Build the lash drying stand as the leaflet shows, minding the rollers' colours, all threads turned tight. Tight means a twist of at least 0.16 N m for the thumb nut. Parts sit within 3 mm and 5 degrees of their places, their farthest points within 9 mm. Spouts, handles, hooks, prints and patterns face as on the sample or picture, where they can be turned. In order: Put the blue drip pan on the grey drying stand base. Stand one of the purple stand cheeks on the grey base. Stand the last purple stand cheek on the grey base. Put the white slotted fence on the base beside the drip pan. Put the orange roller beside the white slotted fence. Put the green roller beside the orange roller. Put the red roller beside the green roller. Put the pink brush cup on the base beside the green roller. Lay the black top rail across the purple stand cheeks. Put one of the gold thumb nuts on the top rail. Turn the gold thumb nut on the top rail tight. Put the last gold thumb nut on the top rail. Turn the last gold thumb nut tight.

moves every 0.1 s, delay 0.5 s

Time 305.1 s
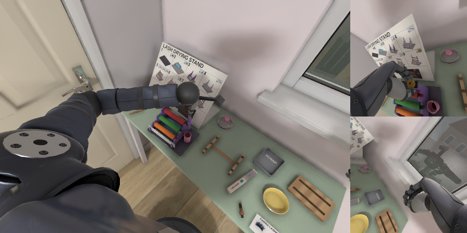C551 R610602282511594532529467590000t517545623i524554625m506550625r490542560l478540554e620555168 L513632365498600501482500402020t515471625i524436626m506436626r490460566l478461559e428590334 E533551

L499500499499546500500r500500497e483470505
L499500500499541500500l501500498e493466510
L499500501499538500500r500500497l500500498e499473509
L499500501499537500500
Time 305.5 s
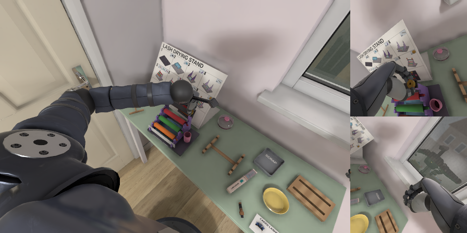C551 R610602282511594532529467590000t517545623i524554625m506550625r490542560l478540554e620555168 L513632365498600501456500410018t515471624i524437626m506437625r490460565l479461559e422586333 E533551

L499499500499537500500i498507498r500499497l500500498
L500499500499538500500
L500500500499543500500r500499498l500499498
L500500500499548500500
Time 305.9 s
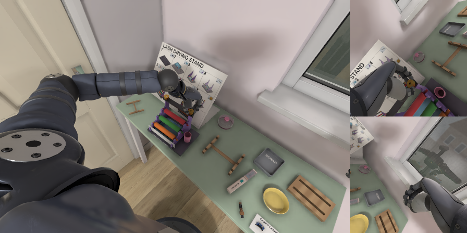C551 R610602282511594532529466590000t517545623i524554625m506550625r490542560l478540554e620555167 L513632365497600501410498457017t515469624i525437626m507437625r490460561l479461556e415574335 E533551

L500500500499551500500r500499498
L500500500499553500500
L500500500499554501500r499499499l500499499e554495511
L500500499499554501500
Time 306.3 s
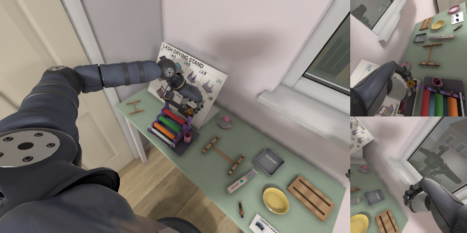C551 R610602282511594532529467590000t517545623i524554625m506550625r490542560l478540554e620555168 L513633365497600501401497512017t515470624i524437626m507437625r490459558l479461553e420572338 E533551

L500499500499550501500e550490505
L500499500500543501500
L500499500500526501500
L499499500500509501500
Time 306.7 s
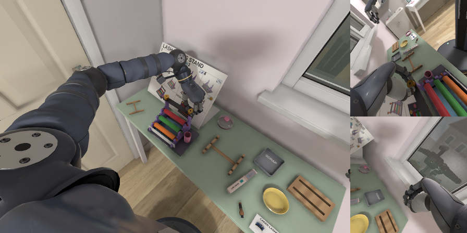C551 R610602282511594532529467590000t517545623i524554625m506550625r490542560l478540554e620555167 L513633365499600501436498577017t515470624i524437626m507437625r490458557l478460552e437575343 E533551

hold
L499500500501500500500
hold
hold
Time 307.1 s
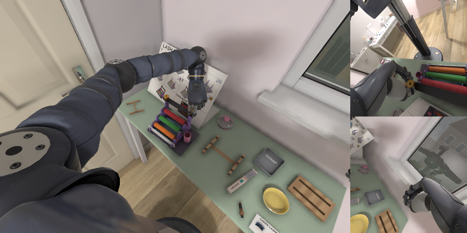C551 R610602282511594532529467590000t517545623i524554625m506550625r490542560l478540554e620555167 L513632365498600500505500600017t515470624i524438626m507437625r490458556l478459551e457571345 E533551

L500500500500498500500t501491498i499506499m500504499
L500500500500494500500t500497499i500502499m500501499
L499499500500484500500t500501500i500499500m500499500
L499498500501472500500t500502500i500498500m500498500
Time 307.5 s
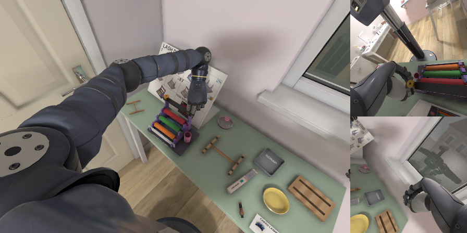C551 R610602282511594532528467590000t517545623i524554625m506550625r490542560l478540554e620555167 L513632365498600501513500599017t515470624i524438626m507437625r490458556l478459551e460571345 E533551

L499497500501460499500t501503500i500496500m500497500e461502500
L499498500501451499500t501504500i500496500m500496500
L499498500501446499500
L499499499501446499500i500497500r500501502l500501501e446499490
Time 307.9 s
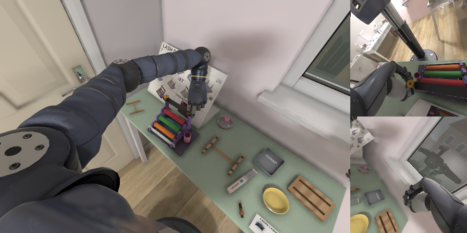C551 R610602282511594532529467590000t517545623i524554625m506550625r490542560l478540554e620555168 L513632365498600501509500600018t515470624i524437626m507437625r490458556l478459551e459571345 E533551

L500499499501448499500r501503503l500501504
L500500499501450499500r500501506l500501503
L500500499501455499500t499500500r500501504l501501505
L500501499501460499500r500500503l501501504
